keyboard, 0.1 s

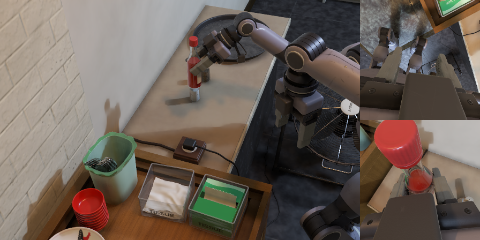R -5 916 1193, -79 58 -18, -23 -1 97, 46. L 210 739 718, 0 100 0, -48 0 88, 65. Camera 1194, -3 69 72, 100 5 0

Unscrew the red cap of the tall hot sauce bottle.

R> d11 r2 s27 q5 x10 L> f3 w2
